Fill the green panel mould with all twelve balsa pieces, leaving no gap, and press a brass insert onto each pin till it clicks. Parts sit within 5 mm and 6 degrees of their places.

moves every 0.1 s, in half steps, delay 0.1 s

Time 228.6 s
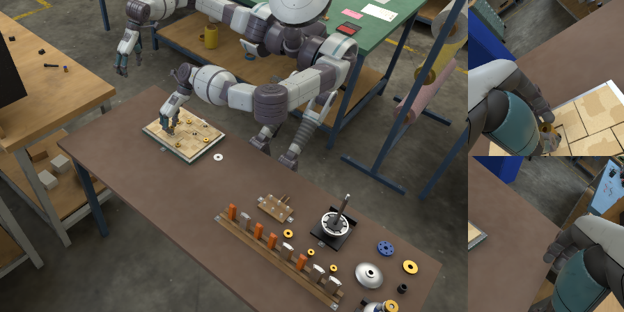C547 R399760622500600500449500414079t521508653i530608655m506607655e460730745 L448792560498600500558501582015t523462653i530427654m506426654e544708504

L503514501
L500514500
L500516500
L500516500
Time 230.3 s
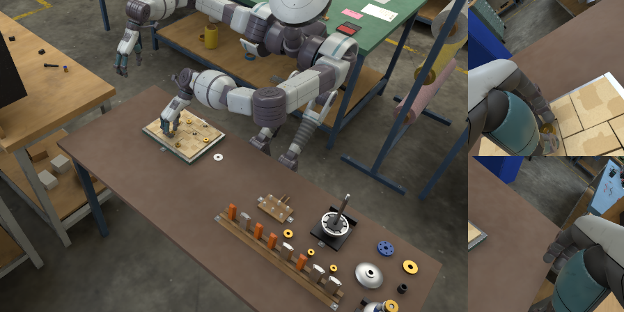C547 R399760622500600500449500414079t521508653i530608655m506607655e460729745 L448798561498600500558502582019t522464653i530425655m506424655e543711504

L501480502t500506500i500492500m500492500
L503476503t500509500i500489500m500490500
L509478507t499506500
L521486515499500498500t499502500m500496500e501486502
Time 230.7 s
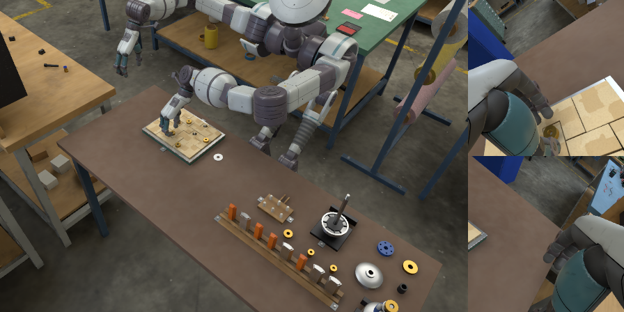C547 R399760622500600500449500414079t521508653i530608655m506607655e460729745 L449794561498600500558502582037t522471653i530414655m506414655e544709504

L530494520e501484502
L529502518501500497500
L522508512501500497500
L511516506
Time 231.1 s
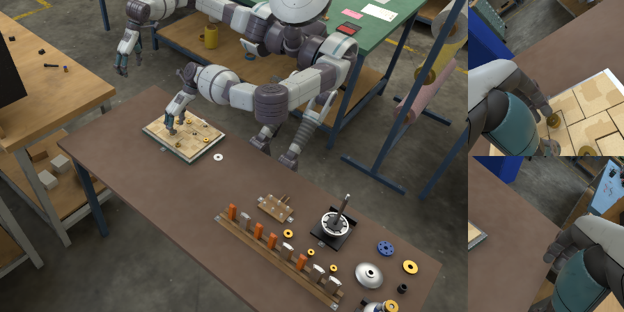C547 R399760622500600500449500414079t521508653i530608655m506607655e460729745 L454793565499600500558501582038t521471654i530413655m506413655e544708504

L503526503
L499530503
L499528503
L501534502
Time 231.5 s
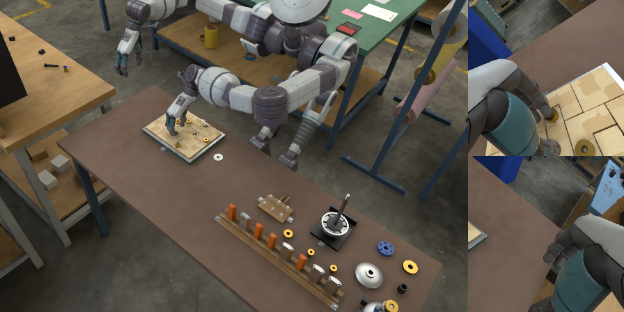C547 R399760622500600500450500414079t521508653i530608655m506607655e460729745 L454796565498600499557502582038t521471654i530414654m506413655e544710504

L501538502i500498501
L501538502
Li500497502
Li500496502
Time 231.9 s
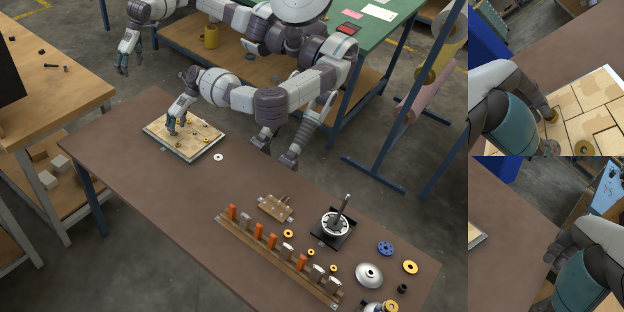C547 R400760622500600500450500414079t521508653i530608655m506607655e460729745 L454797565495600498557505582037t521471654i529415653m506413655e544711504

hold
Li501495503
L501526502503502492500e498504501
L500508500501500497500i501494503e499492503
L497498499502500499500i501494502
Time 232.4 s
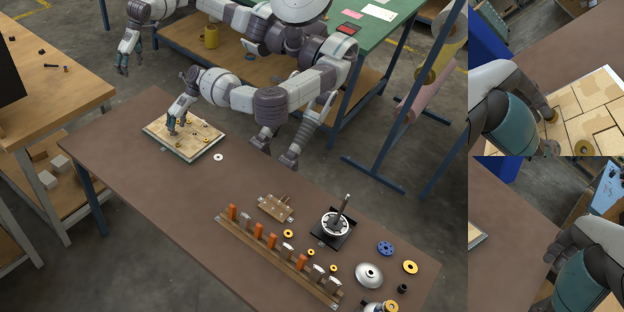C547 R400760622500600500449500414079t521508653i530608655m506607655e460729745 L455796565495600497557505582037t521471654i529415655m506413655e544709504

L497490497i501494501
L499488498501500497500
Li500501499
Li499504499
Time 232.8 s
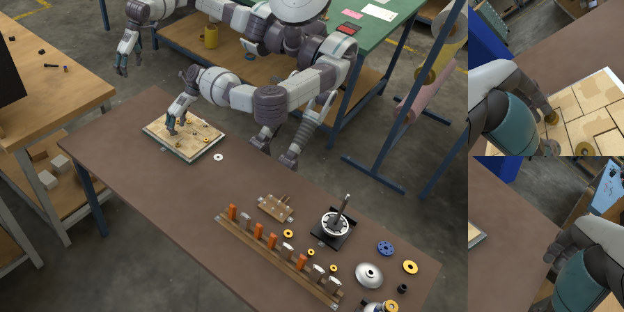C547 R399760621500600500449500414079t521508653i530608655m506607655e460729745 L454795565495600497557505582040t521471654i530409656m506413655e544709504

Li499503499
Li500502499
hold
Le495468509
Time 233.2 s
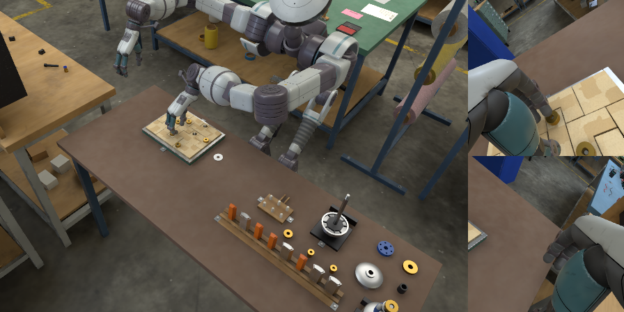C547 R399760622500600500449500414079t521508653i530608655m506607655e460729745 L454795565495600497557505582038t521471654i530413655m506413655e544708504

L500500500e491442521
Le492422527
Le491422532
Le492426533
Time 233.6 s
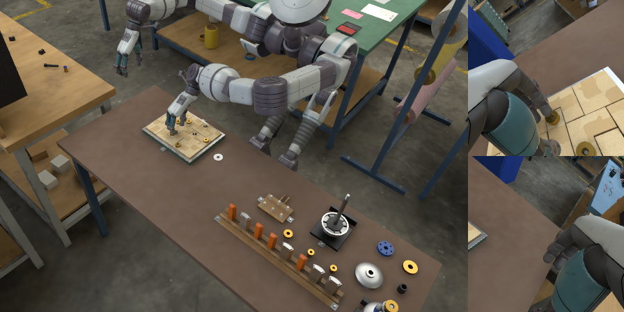C547 R399760622500600500449500414079t521508653i530608655m506607655e460729745 L454795565495600497557505582038t521471654i530413654m506413655e542695509

Le489428541
Le491428542
Le491430547
L502500499e495450535
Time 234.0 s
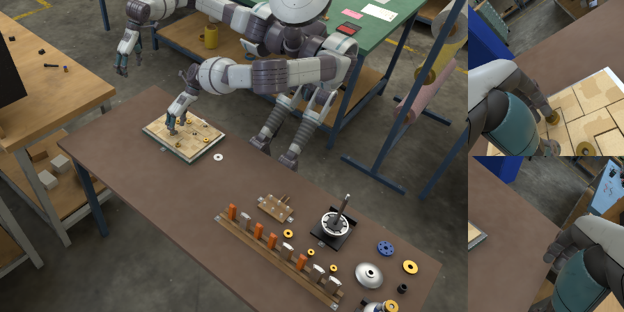C547 R399760621500600500449500414079t521508653i530608655m506607655e460729745 L454795565495600497557505582038t521471654i530413654m506413655e540681518

hold
hold
hold
L502490495500498500500t500502500i500498500m500498500e507502491
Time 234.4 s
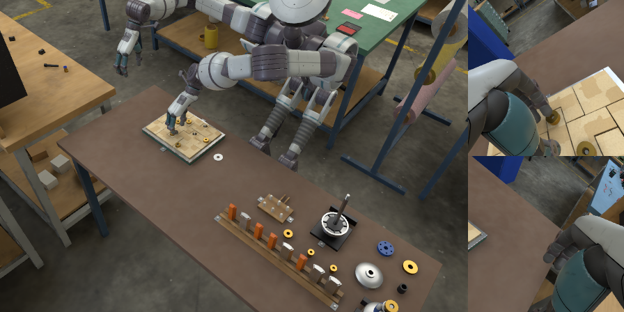C547 R399760622500600500449500414079t521508653i530608655m506607655e460729745 L454795565495600497557505582038t521471654i530413654m506413655e540678520

L511480489e518508475
L529472471500492500500e536524446
L548472448500488500500e555538423
L568474422500482500500
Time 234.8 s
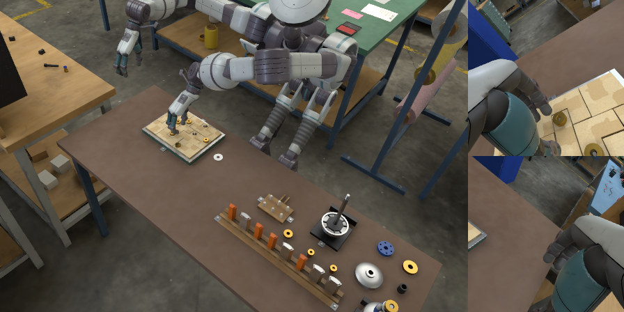C547 R399760622500600500449500414079t521508653i530608655m506607655e460729745 L458790561495600497554505584042t521473654i530411654m506411655e547682510

L580478406501478497500
L590480398501474497500e597518419
L594484397501472497500e605524418
L597488393499472498500e606514431
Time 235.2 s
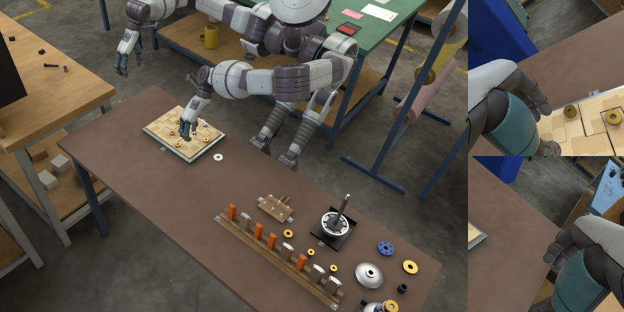C547 R399760622500600500449500414079t521508653i530608655m506607655e460729745 L474786543496600497541504591042t521473654i530411654m506411655e565685494

L594490392499472498500e605494446
L594492392499472498500e607492454
L595492394501472497500e611494459
L597494393501472497500e614500462
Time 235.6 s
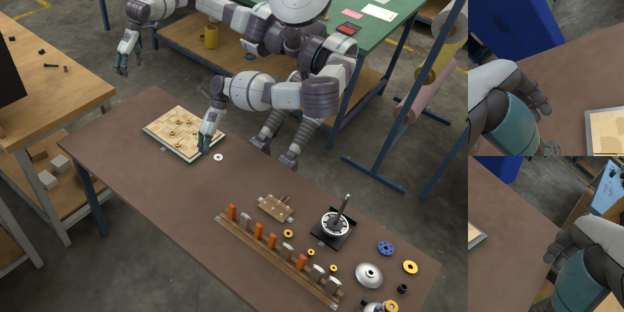C547 R399760622500600500450500414079t521508653i530608655m506607655e460729745 L493784521496600497523504597042t521473654i530411654m506411655e587685484

L594496392501472497500e613500469
L594498392499472498500e612504473
L593500395499474498500e613504480
L593500395499474498500e612508484
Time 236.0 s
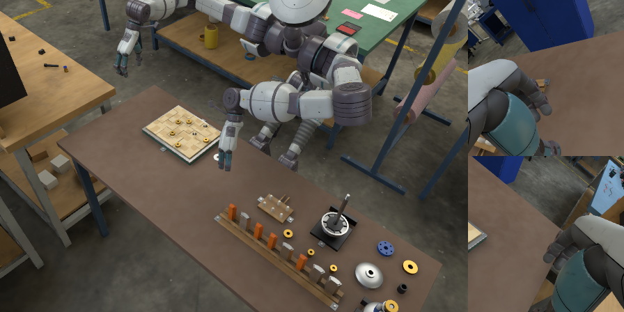C547 R399760621500600500450500414079t521508653i530608655m506607655e460729745 L512783500498600498504503600042t521473654i530411654m506411655e611686478

L593500395501472497500e613520486
L593500395501472497500e617548484
L594502392499472498500e615550490
L594506392499474498500e608538499
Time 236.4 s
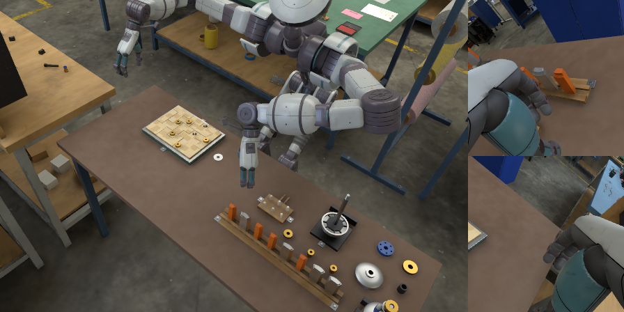C547 R399760622500600500449500414079t521508653i530608655m506607655e460729745 L531783479499600499485501599042t521473654i530411654m506411655e635693476

L593504395500474500500e596522508
L592508397500474500500e589522511
L591506396500472500500e584536511
L592510393499472498500e580548510
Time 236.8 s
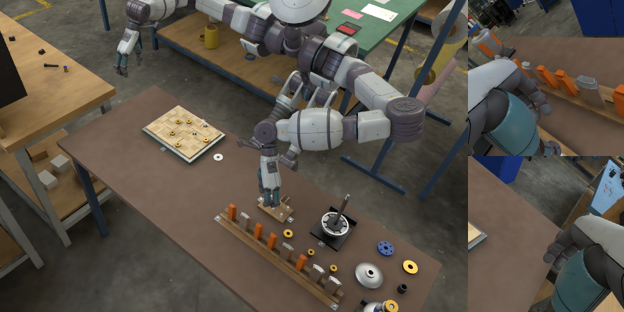C547 R399760622500600500449500414079t521508653i530608655m506607655e460729745 L550784457499600499467501595042t521473654i530411654m506411655e654699478

L594512392499472498500e574544513
L593516395499474498500e560528514
L589516396498474501500e547520513
L582518406498476501500e539518512
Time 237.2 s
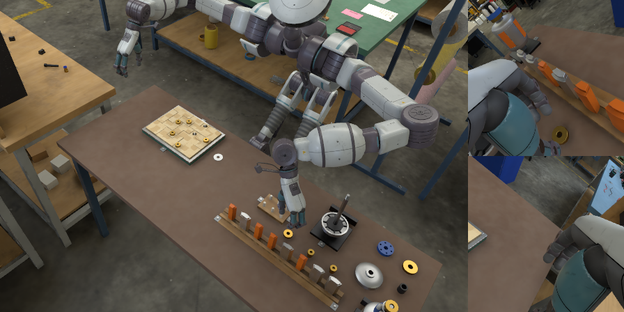C547 R399760621500600500450500414079t521508653i530608655m506607655e460729745 L569787436500600500450500587042t521473654i530411654m506411655e667705480

L573522416498478501500e527516508
L561526432499484498500
L543526448499488498500
L526524468497492499500
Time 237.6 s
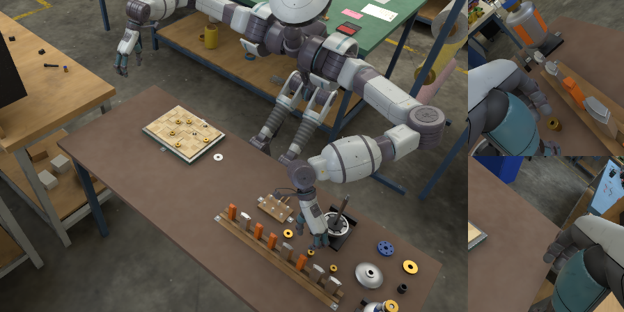C547 R399760621500600500449500414079t521508653i530608655m506607655e460729745 L583791420500600500439500579042t521473654i530411654m506411655e671709482

L513520484
L503512497
L500504500500500500500
hold
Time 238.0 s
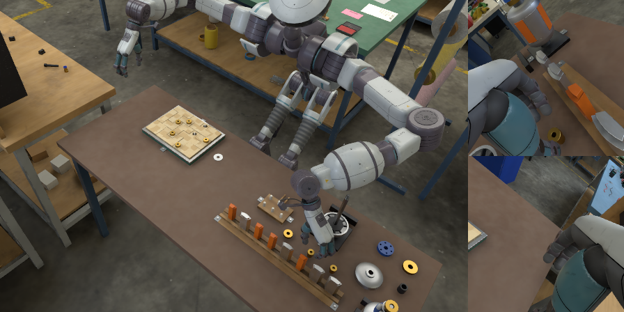C547 R399760622500600500449500414079t521508653i530608655m506607655e460729745 L586795417500600499436501577042t521473654i530411654m506411655e671710481

hold
L500500500
Le496490500
Le491478499
Le487462501
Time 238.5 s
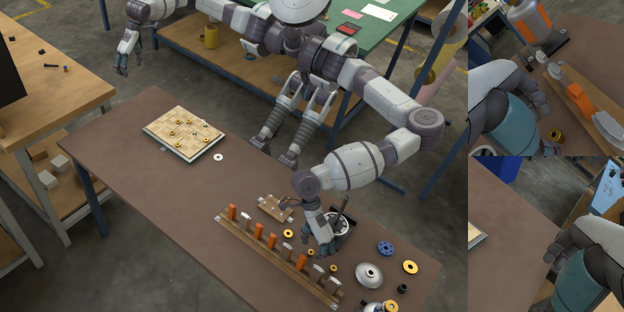C547 R399760621500600500449500414079t521508653i530608655m506607655e460729745 L586795417500600500436500577042t521473654i530411654m506411655e670708481

Le485462500
Le483460501
Le481458501
Le479456502
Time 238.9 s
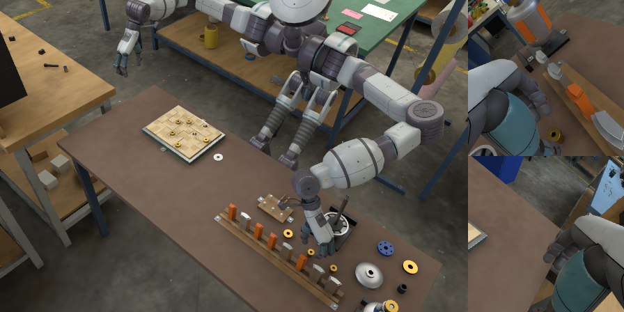C547 R399760622500600500449500414079t521508653i530608655m506607655e460729745 L586795417500600499436500577042t521473654i530411654m506411655e667700482

Le484464502
hold
hold
hold
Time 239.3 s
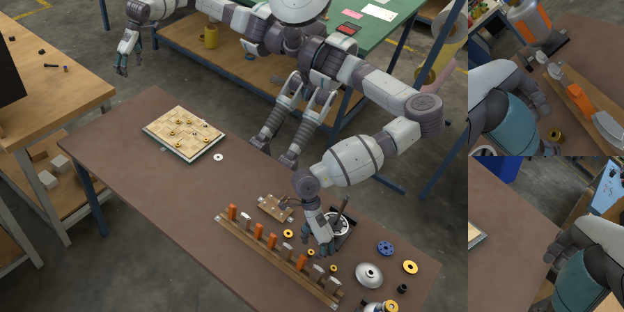C547 R399760622500600500449500414079t521508653i530608655m506607655e460729745 L586795417500600499437500577042t521473654i530411654m506411655e665695482

L500512500t500496500i500502500m500502500
L501524502t500494500i500505500m500505500e500518496
L501534502t500494500m500505500e506538493
L500532500t500495500i500505500m500505500e508540494
L500528500t500495500i500505500m500505500e507536495
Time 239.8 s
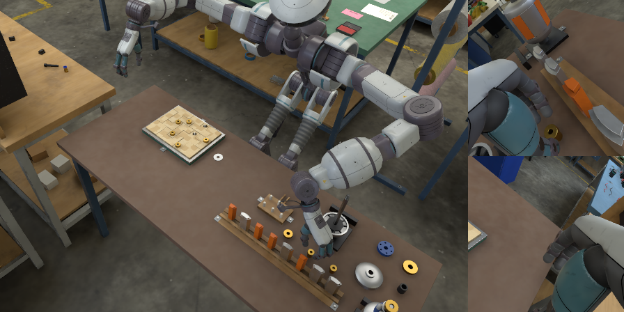C547 R399760622500600500449500414079t521508653i530608655m506607655e460729745 L586799417500600500436501577031t521467654i530416655m506416655e666701481

L500518500t500496500i500505500m500505500e506522498
Lt500495500i500505500m500505500e504516498
L500502500t500495500i500505500m500505500
Lt500495500i500505500m500505500
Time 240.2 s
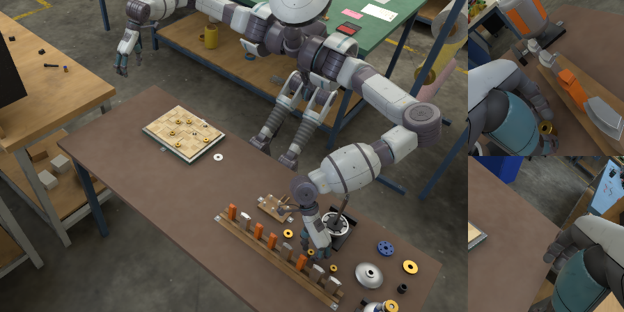C547 R399760622500600500449500414079t521508653i530608655m506607655e460729745 L586803417500600500436501577020t522462654i530422655m506422655e666704480

Lt500500499i499500500m500505500
Lt500497499i500502499m500501499
Lt500493498i500504499m500501499
Lt500490498i500506499
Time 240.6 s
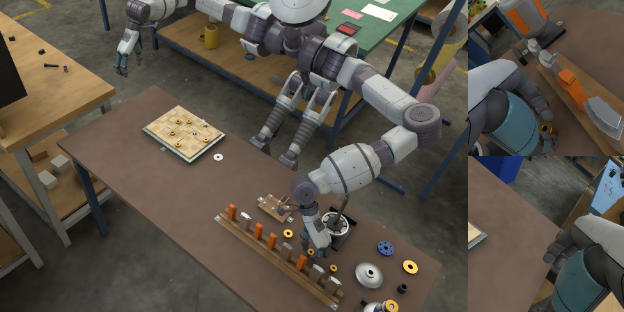C547 R399760622500600500449500414079t521508653i530608655m506607655e460729745 L586803417500600499436500577017t522462653i530423655m506425655e666704480

hold
Lt500493498m500502499
hold
hold
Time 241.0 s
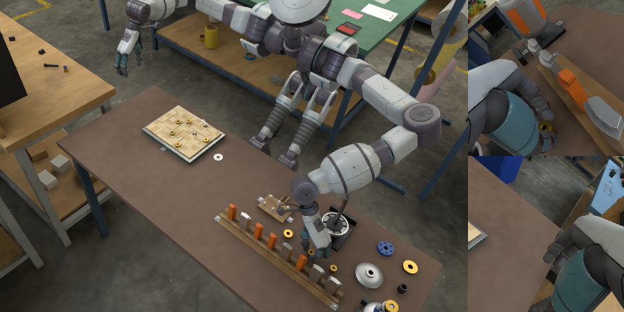C547 R399760622500600500449500414079t521508653i530608655m506607655e460729745 L586803417500600499436500577015t522459653i530423655m505424655e666704480

L500490500
L499474503e512506504
L492452512e519514505
L485436526500502500500e519518505
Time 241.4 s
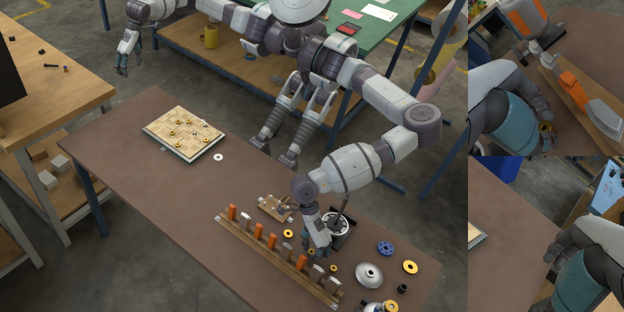C547 R399760621500600500449500414079t521508653i530608655m506607655e460729745 L586799417500600499436500577015t522460653i530423655m505425654e669706481

L466428553t500493498i500506498m501503499
L448432580500504500500t500492498
L433442601500506500500t500491498i499507498
L427456612501506497500i499506498e459472489
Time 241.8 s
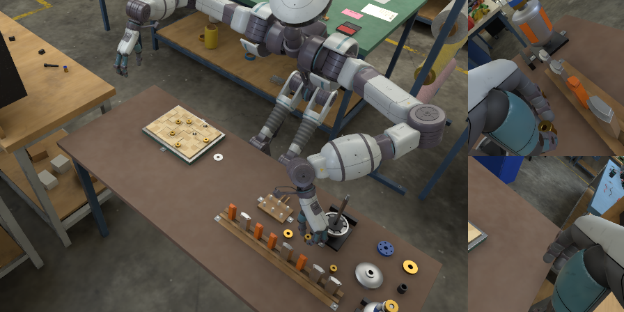C547 R399760621500600500449500414079t521508653i530608655m506607655e460729745 L578786429499600499438501578015t522460653i530424655m506425654e669705481

L425468617501506497500e445466486
L424474620502506499500e431466485
L422480621502506499500e429468484
L422484621504506498500e416464485
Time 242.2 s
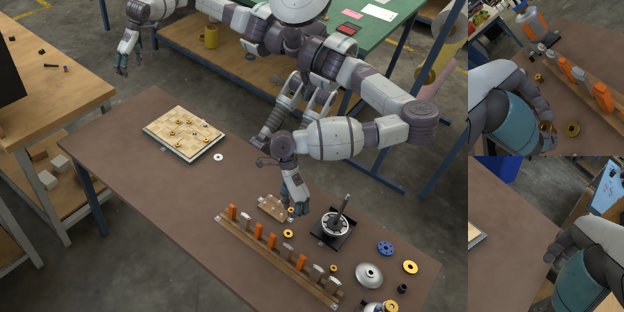C547 R399760621500600500449500414079t521508653i530608655m506607655e460729745 L563779452500600498441501581015t522459653i530424655m506425655e656698478

L422490621504506498500e402458488
L420490621e392462490
L420494621502504499500e387470493
L423498623502506499500e382478497
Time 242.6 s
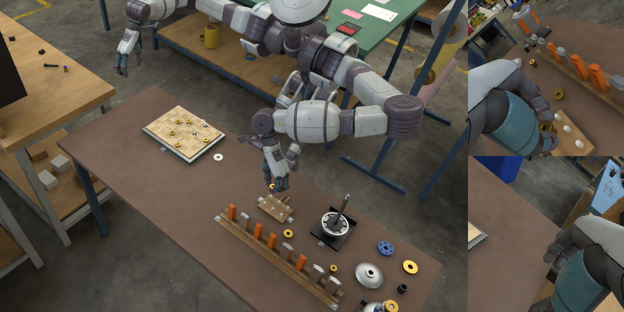C547 R399760621500600500449500414079t521508653i530608655m506607655e460729745 L548777476500600499444501583015t522459653i530424655m506425655e636691476

L423500623502506499500e375482502
L423500623502506499500e368474511
L420504621502506499500e356450529
L420506621502506499500e357458535
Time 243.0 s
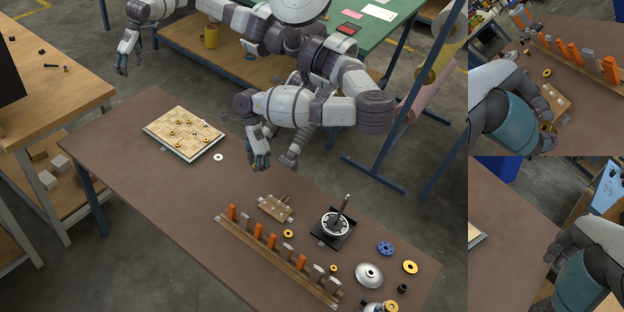C547 R399760621500600500449500414079t521508653i530608655m506607655e460729745 L532777500500600498448501585015t522459653i530424655m506425655e610685479

L421506623502506499500e362474537
L422508621503506501500e365496540
L424512620503506501500e364488554
L424514620e366486564
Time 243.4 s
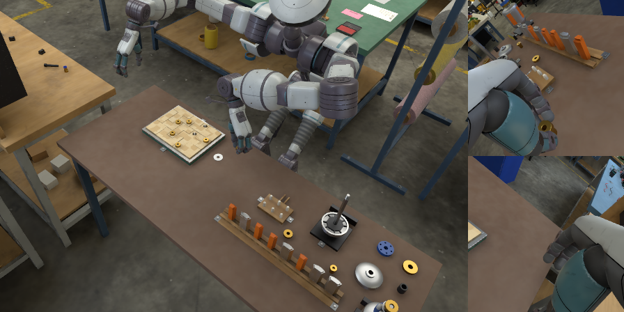C547 R399760622500600500449500414079t521508653i530608655m506607655e460729745 L516778525500600499451501587015t522459653i530424655m506425655e582682488

L422514621502504499500e368498569
L421516619502506499500e376506572
L429518611500506500500e385472595
L434520603501506502500e397432622
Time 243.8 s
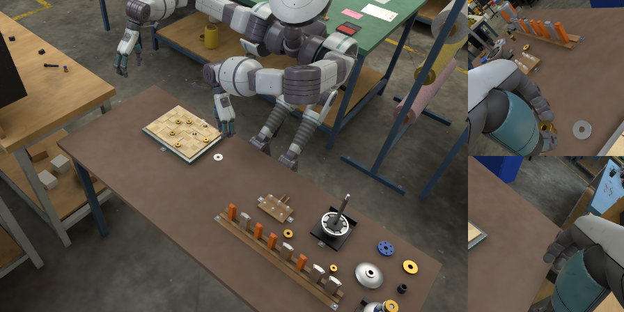C547 R399760622500600500449500414079t521508653i530608655m506607655e460729745 L501781549501600499454501589015t522459653i530424655m506425655e556680504

L440520596e409424632
L441524593501504502500e417450625
L448528580503504501500e431478602
L459530562503504501500e447494580
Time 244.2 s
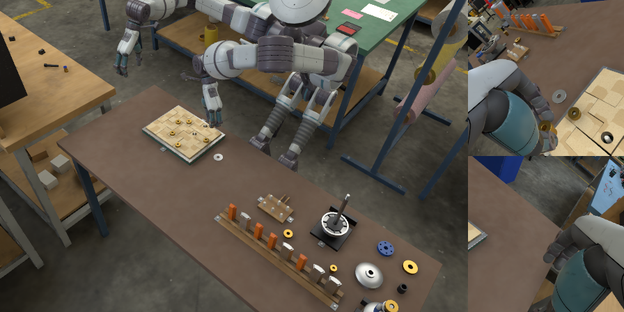C547 R399760622500600500449500414079t521508653i530608655m506607655e460729745 L489786568500600499457501590015t522459653i530424655m506425655e538669529

L473528539e464502554
L485522521e478500535
L494514507e490500517
L499506503
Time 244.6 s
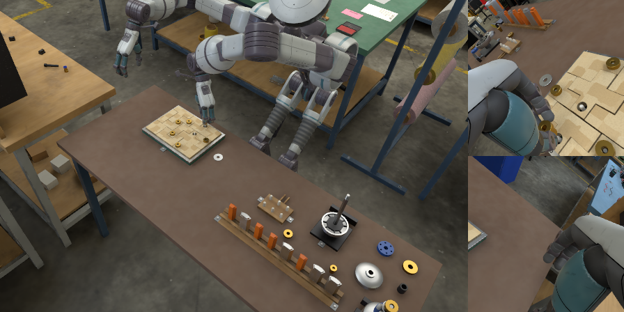C547 R399760621500600500450500414079t521508653i530608655m506607655e460729745 L483791576500600500458500591015t522459653i530424655m506425655e533669537

hold
hold
hold
L501504502498500501500e496480528
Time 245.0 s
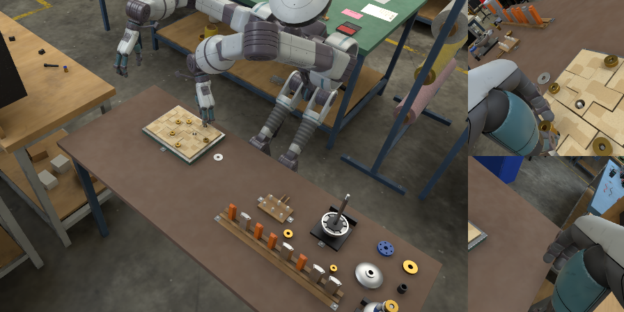C547 R399760621500600500449500414079t521508653i530608655m506607655e460729745 L483792576500600500458500591015t522459653i530424655m506425655e533669537

L503510503e495464550
L503514503e494470548
L503514501498500501500e494488528
L499516498e493498516
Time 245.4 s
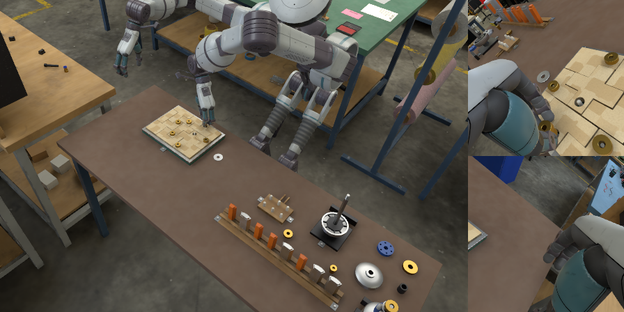C547 R399760622500600500449500414079t521508653i530608655m506607655e460729745 L484794576499600499458501591015t522459653i530424655m506425655e532664545

L499516498e493500514
L500516500e494500511
L500512500e496498510
L500508500
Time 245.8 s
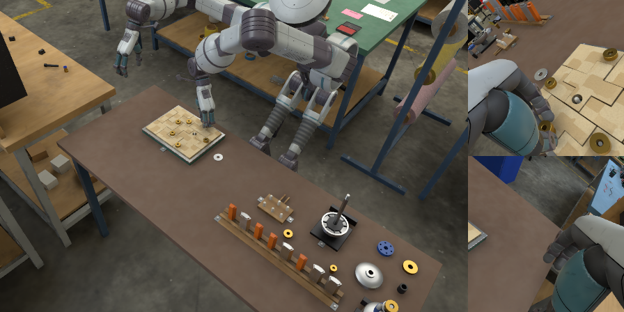C547 R399760621500600500449500414079t521508653i530608655m506607655e460729745 L484797576499600498458501591015t522459653i530424655m506425655e530664548

hold
hold
hold
L500500500t500493498i500505499
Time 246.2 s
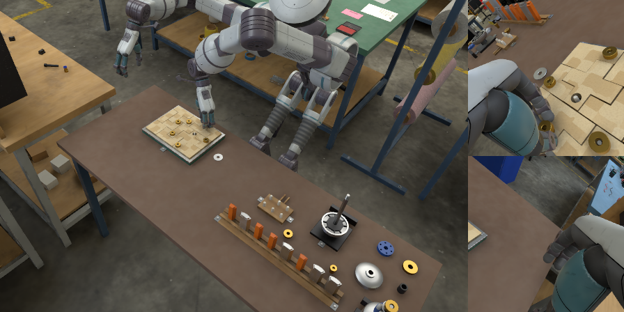C547 R399760621500600500449500414079t521508653i530608655m506607655e460729745 L484798576499600498458501591015t522460653i530424655m506425655e530664548

L500502500t500498500i500502500m500501500
Lt500501500i500499500m500499500
hold
Lm500499500
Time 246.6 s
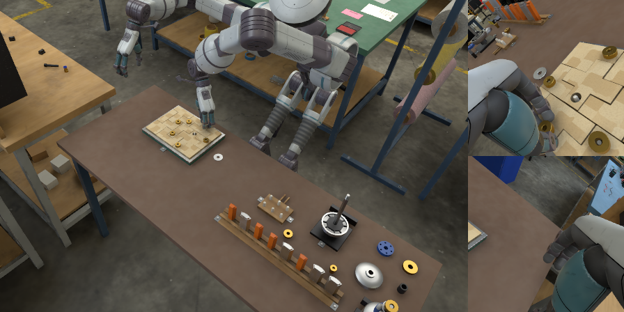C547 R399760622500600500449500414079t521508653i530608655m506607655e460729745 L484798576499600498458501591018t522461654i530423655m506423655e530665548

L500498500t500501500i500499500m500499500
L500490500t500503500i500497500m500497500
L500480500t500507500i500493500m500493500e509496485
L500474504t500509500i500491500m500491500e509498481
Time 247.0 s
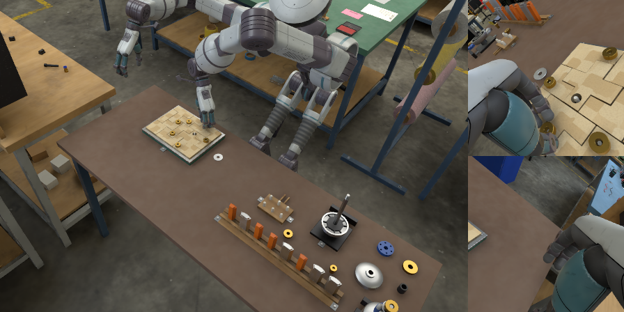C547 R399760622500600500449500414079t521508653i530608655m506607655e460729745 L484796576499600498458501591025t521465654i530419655m506420655e531664547

L500476511e505500487
L497486523502500499500e499496509
L497496534e493494525
L497502534502500499500e490494532
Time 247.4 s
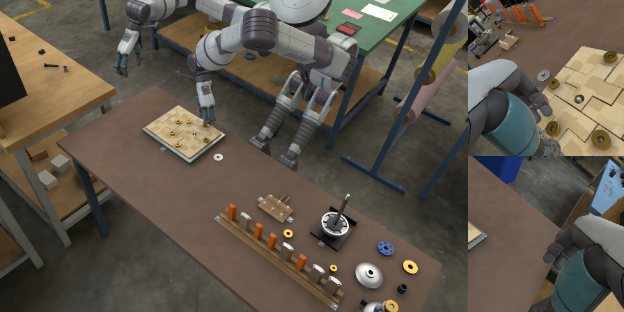C547 R399760621500600500449500414079t521508653i530608655m506607655e460729745 L483793580499600499458500591038t521471654i530412655m506413655e531664548

L497506525e490496528
L498516512e490500523
L499524503e489502522
L500528500e489504522
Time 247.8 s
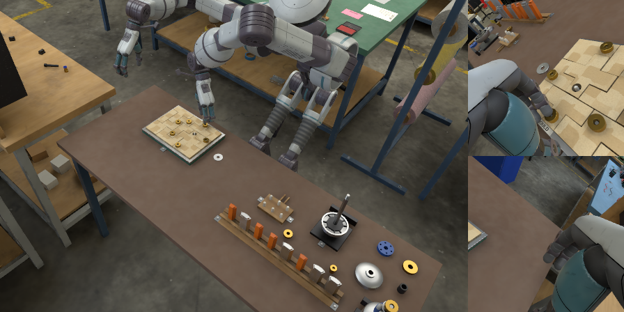C547 R399760622500600500449500414079t521508653i530608655m506607655e460729745 L483796583499600499458500591038t521471654i530413655m506413655e529663553

L501528502e491504519
L501534502e489510515
L499538503e489512509
L499538503e489518500
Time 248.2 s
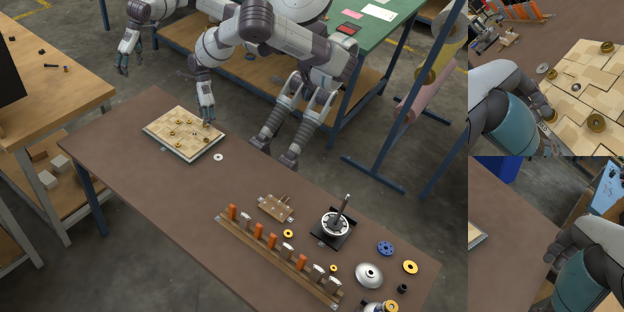C547 R400760622500600500449500414079t521508653i530608655m506607655e460729745 L483797583498600496458503591037t521471654i530415653m506413655e528662558

Li499497502e492518490
hold
hold
L499508503506500500500t500502500i500493503m500498500e503498497
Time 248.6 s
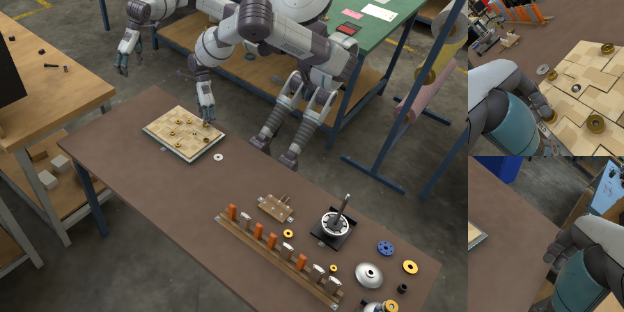C547 R400760622500600500449500414079t521508653i530608655m506607655e460729745 L483797583498600495458504591037t521471654i529415653m506413655e527661560

L502482499502500499500i500492503e513478505
L509468485502498499500i500492502
L520458470502496499500i500499500
L539464443503492501500i500503499
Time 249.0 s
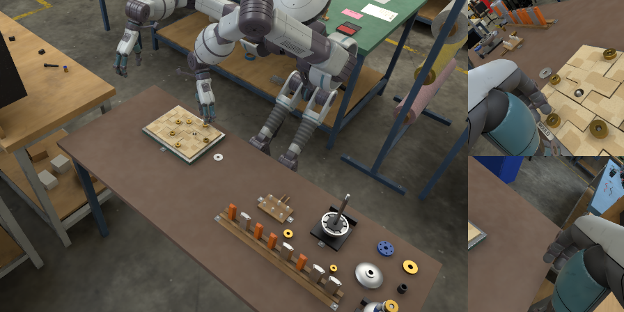C547 R399760622500600500449500414079t521508653i530608655m506607655e460729745 L484792581499600494457504590043t521473654i529408656m506411655e531656559

L553470420502490499500e554460441
L567476399502488499500e565458432
L572480391502486499500e572460427
L578482384500486500500e577468419
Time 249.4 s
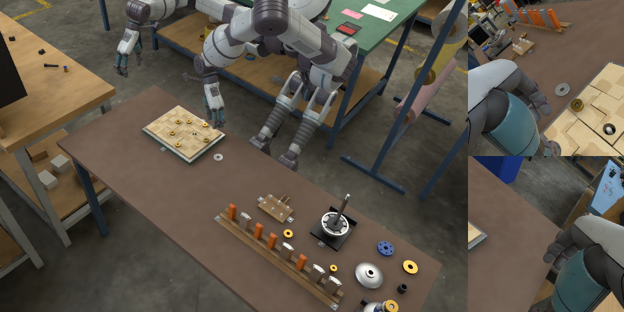C547 R399760622500600500450500414079t521508653i530608655m506607655e460729745 L497786562499600496450503586042t521473654i529410655m506411655e543648546

L579486381500486500500e578480412
L579490381501486497500e582490406
L578492384501484497500e589504396
L575494387499486498500e597520384
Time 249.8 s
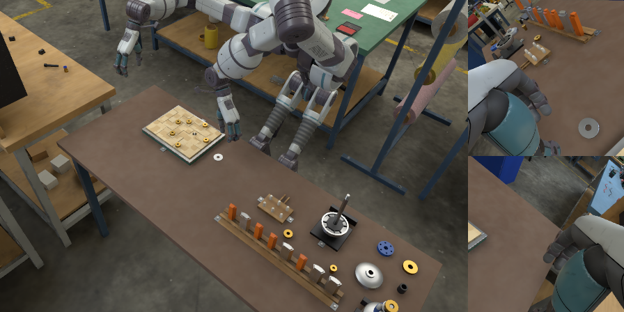C547 R399760622500600500450500414079t521508653i530608655m506607655e460729745 L513784538499600497441502581042t521473654i529410655m506411655e561646526

L572494391500486500500e607538376
L574496390499486498500e609534392
L577498386499486498500e608520421
L578498384497486499500e605506446
